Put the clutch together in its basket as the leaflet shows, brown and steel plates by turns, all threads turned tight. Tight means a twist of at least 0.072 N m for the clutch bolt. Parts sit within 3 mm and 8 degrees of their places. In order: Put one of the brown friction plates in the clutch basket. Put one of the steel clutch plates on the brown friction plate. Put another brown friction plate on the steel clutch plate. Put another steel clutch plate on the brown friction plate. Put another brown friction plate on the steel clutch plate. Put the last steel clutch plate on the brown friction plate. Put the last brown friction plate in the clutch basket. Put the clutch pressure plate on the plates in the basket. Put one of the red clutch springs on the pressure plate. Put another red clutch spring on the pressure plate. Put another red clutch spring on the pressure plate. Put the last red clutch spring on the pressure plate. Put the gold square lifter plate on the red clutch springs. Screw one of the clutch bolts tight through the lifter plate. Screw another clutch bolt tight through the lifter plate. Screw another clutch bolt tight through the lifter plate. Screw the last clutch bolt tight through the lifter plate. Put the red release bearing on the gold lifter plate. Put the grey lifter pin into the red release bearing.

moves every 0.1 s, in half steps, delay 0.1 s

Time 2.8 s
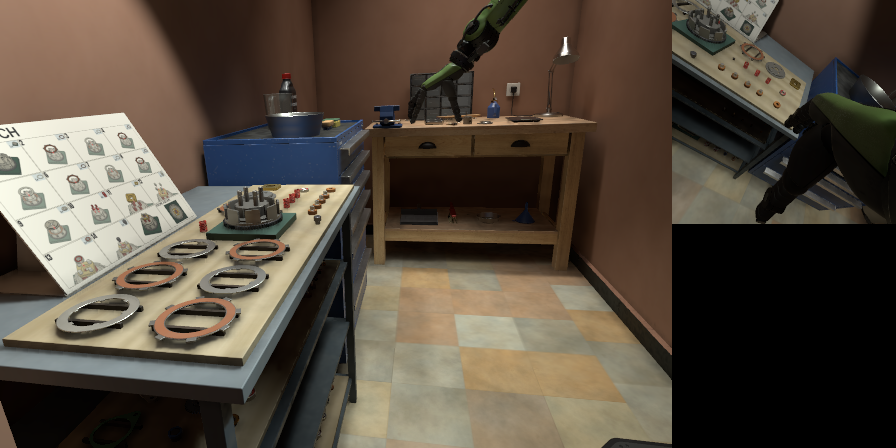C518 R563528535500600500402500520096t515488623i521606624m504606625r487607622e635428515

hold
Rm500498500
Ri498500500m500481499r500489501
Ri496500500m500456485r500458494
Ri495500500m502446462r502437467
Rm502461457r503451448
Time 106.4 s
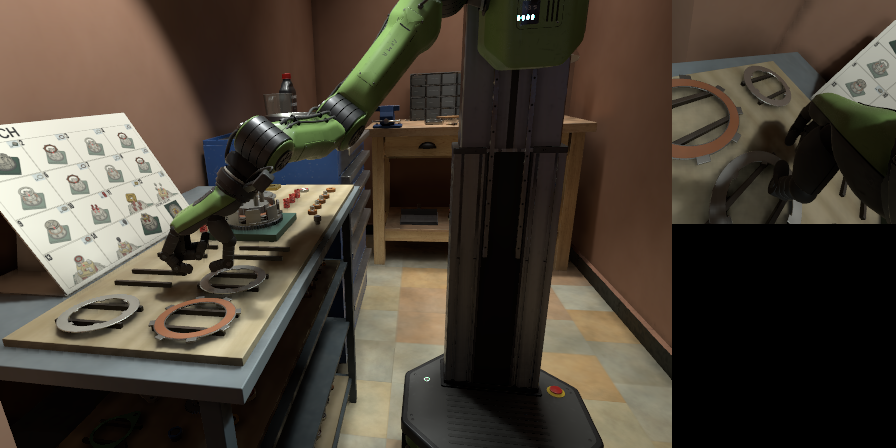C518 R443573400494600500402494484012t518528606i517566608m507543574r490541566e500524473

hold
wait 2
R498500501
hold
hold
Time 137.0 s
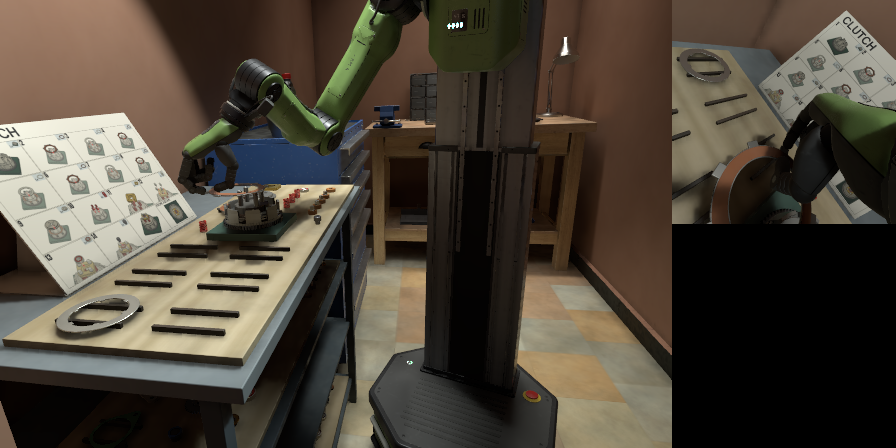C518 R438551442495600502404496474005t518532607i518560609m507543569r490541561e488532513

R498498578503534503500
R500498574503536503500
R501500570503534503500
R502500564503532503500
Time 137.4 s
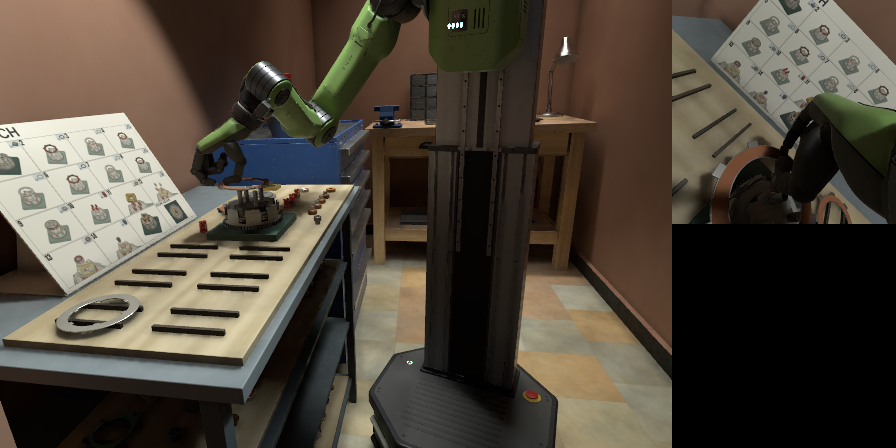C518 R438551460494600505400494500005t518532607i518560609m507543569r490541561e485528526

R502508548501524502500
R502514530503514500500
R500510516502506499500
hold
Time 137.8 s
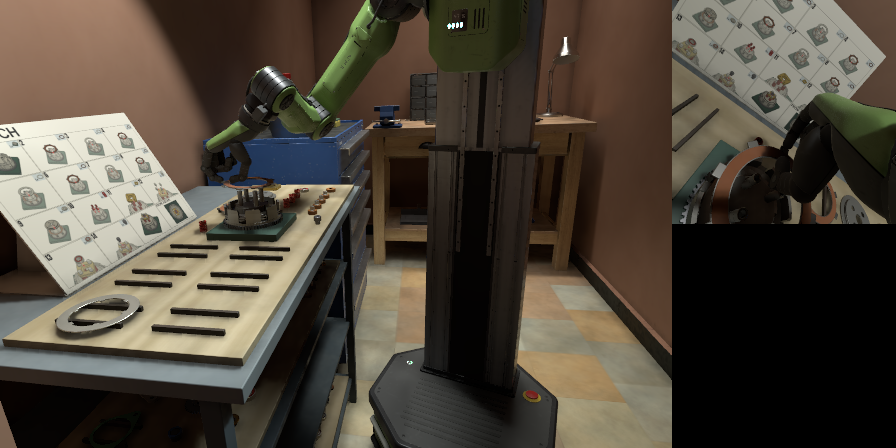C518 R439553470493600507402492517005t518532607i518560609m507543569r490541561e484525533

R500500500500500500500t500503499i501494497r500500501
hold
R502502499
R502516499500500497500
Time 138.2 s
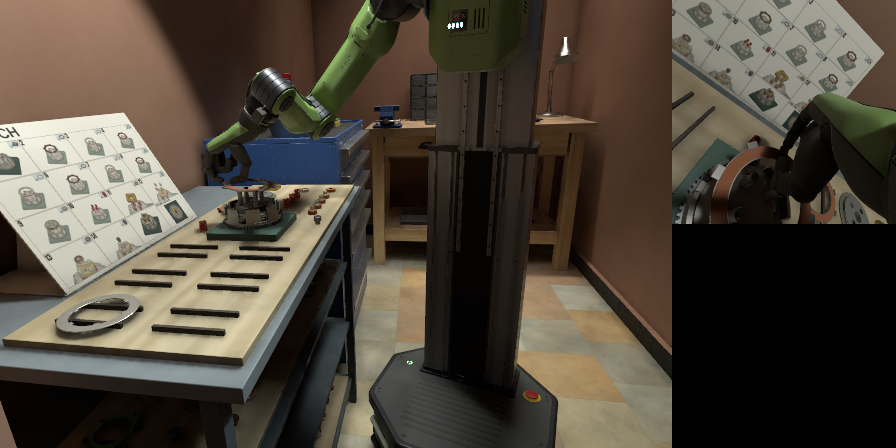C518 R438553471493600507402492518005t518532607i518560608m507543569r490541561e484524534

R503530497500500494500
R502538496499500493500
R500540497498500494500
R500534500
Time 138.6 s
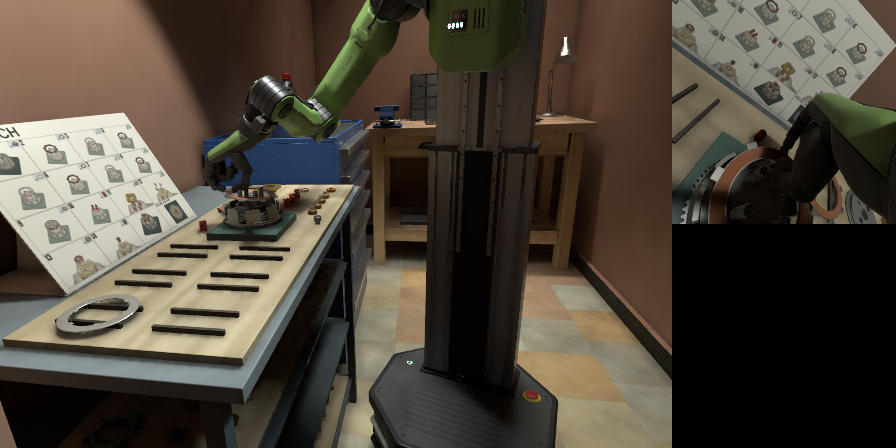C518 R439559470497600507402495518005t518531607i518559608m507543569r490541561e486526533

R500522500499500498500
R500510500
hold
R500500500500500500500
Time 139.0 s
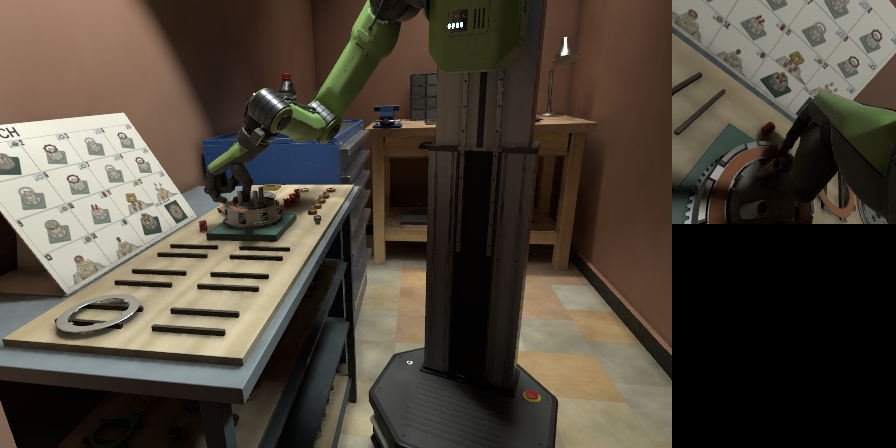C518 R439564471499600506402498518005t518531607i518559608m507543569r490541561e488527533

hold
Rt500503498i500496498
Rt500501499i500499499
Rt500499500i500501500
Rt500498500i500502500
Rt500496500i500503500
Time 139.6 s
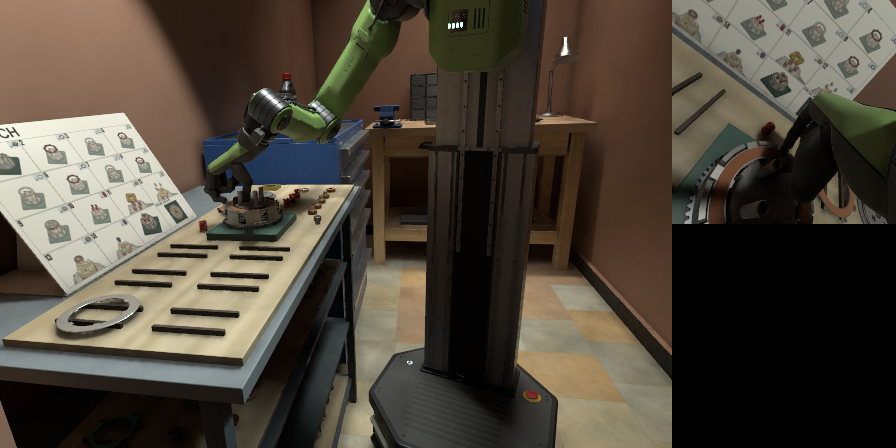C518 R439564471499600506402498519006t518531607i518560608m507543569r490541561e488527533

Ri500503500
Rt500497500
hold
hold
hold
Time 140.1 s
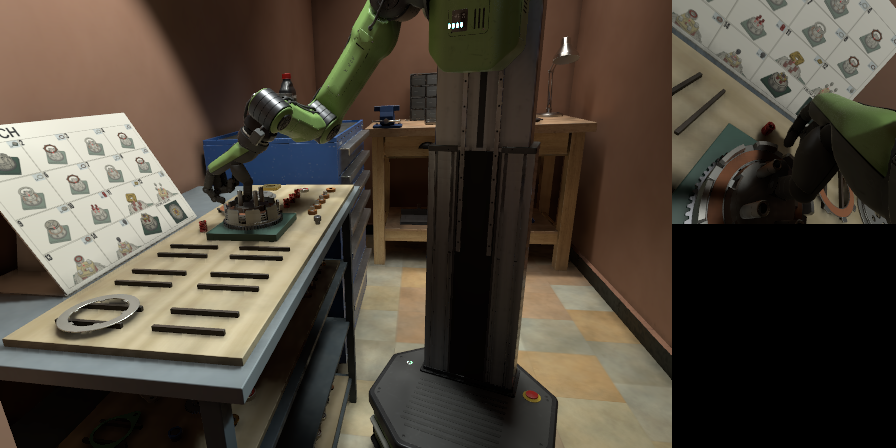C518 R439564471499600506402498519012t518527607i518564608m507543569r490541561e488527533

hold
R502484499501500502500
R502466499503502503500t500500501
R500448500500508506500t500502500i500501500m500500502r500500502
R501442502498512507500m500500504r500499503
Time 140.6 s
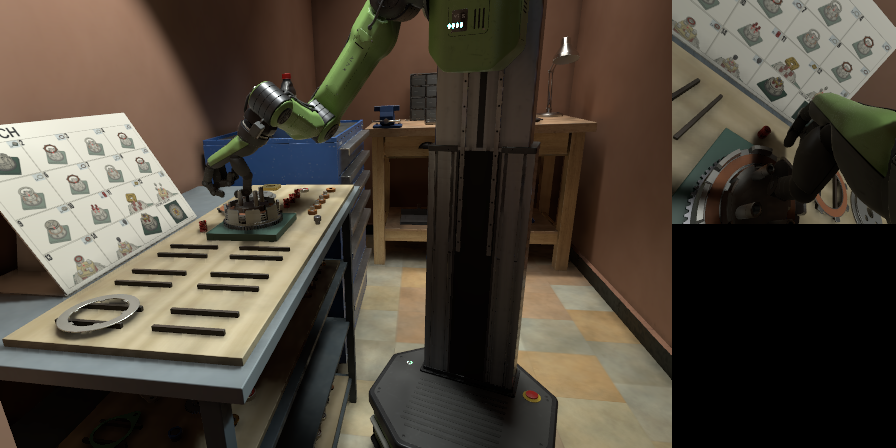C518 R439559470497600507402496520012t518527607i518564608m507543569r490541562e487527533

R501452502497512505500r500499503
R500470500495510504500t499501499m500500503r500500502
R500486500
Rr500500501
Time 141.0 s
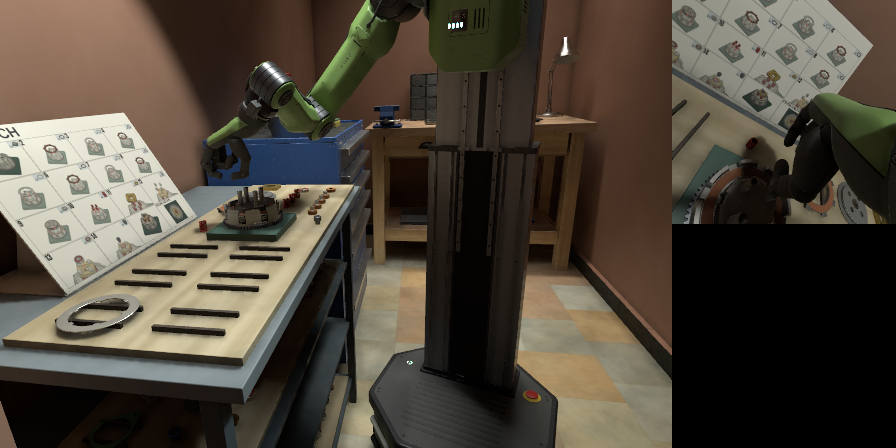C518 R439550470493600504404493528010t517529606i518565608m507543574r490540565e483525531

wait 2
B500500503
B502500511
B504500525
R500500497 B505500540
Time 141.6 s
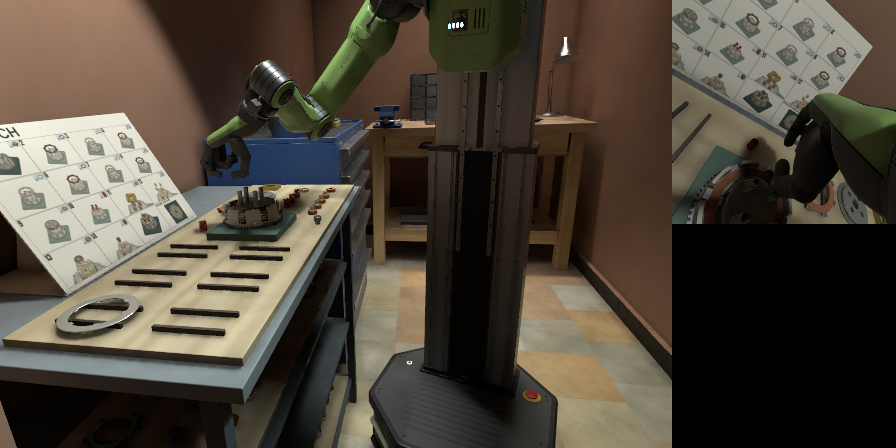C518 R439550469493600504404493527010t517529606i518565608m507543574r490540566e483525530

B506500552
B508500561
R502500499 B510501568
B510501573
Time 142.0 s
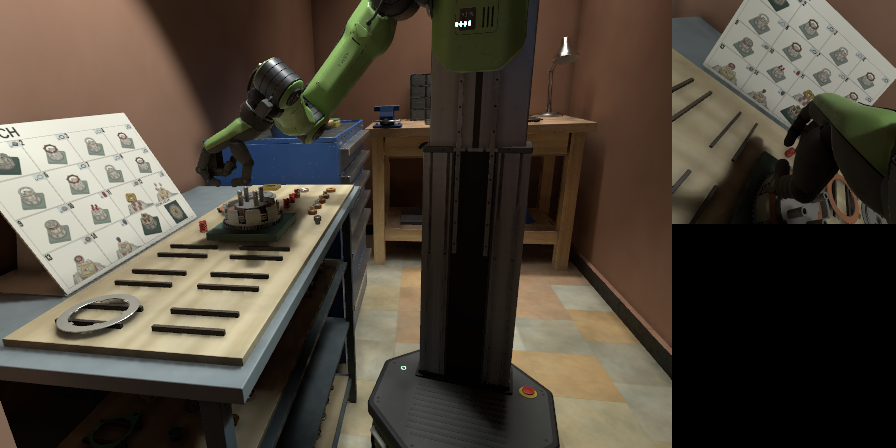C518 R445550446493600503401493512010t517529606i518565608m507543574r490540566e479525513

B510501574
B510501573
B509501569
B508501563
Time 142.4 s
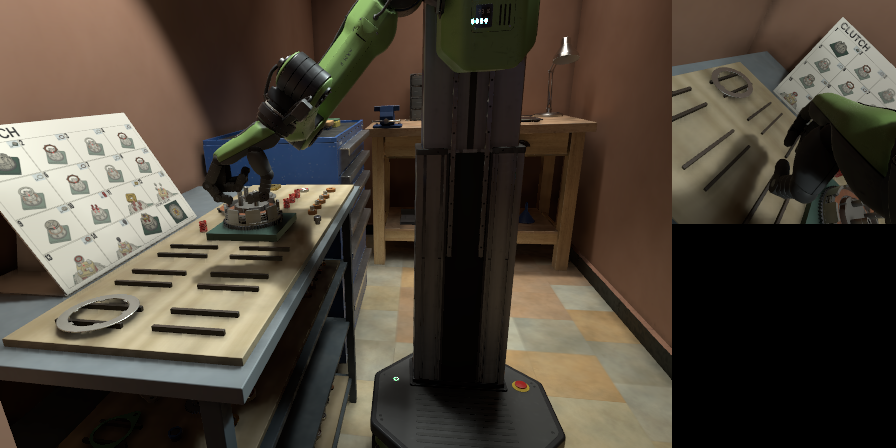C518 R460550413493600501401493490010t517529606i518565608m507543574r490540566e478525486

B507500553
B506500542
B504500530
B502500516
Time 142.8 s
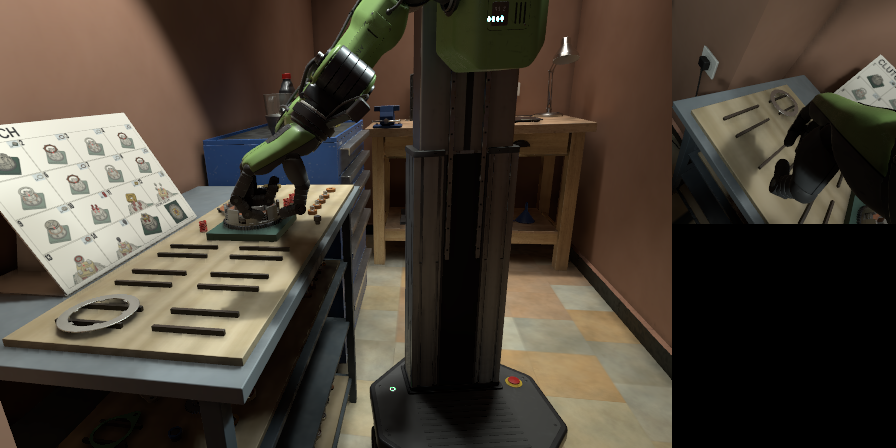C518 R475550391493600500404493474010t517529606i518565608m507543574r490540566e481525466

R498500504
hold
hold
hold
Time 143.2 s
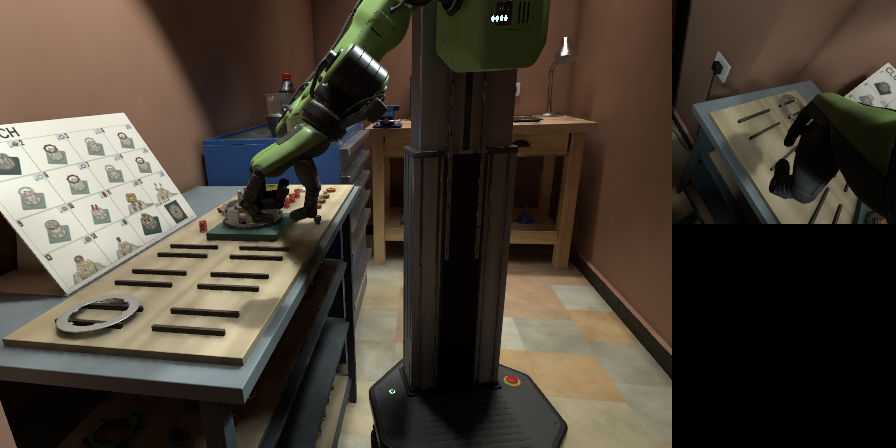C518 R478550388492600500405493471010t517529606i518565608m507543574r490540566e482525463

hold
R486500499500510500500t500499500i499501499
R466500497500520503500
R444498493500526506500
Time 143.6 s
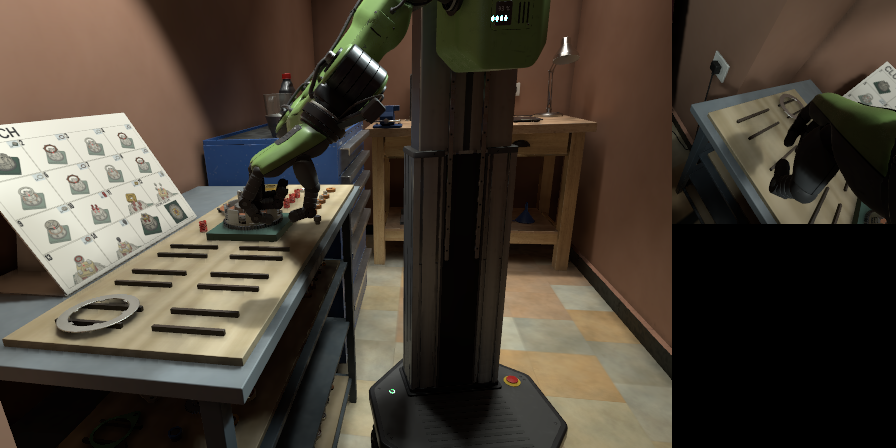C518 R477550388492600500404492474010t517529606i518565608m507543574r490540566e482524463

R424498491501532507500i500501500
R418498490501534507500
R420500492501534507500
R423498492501534504500
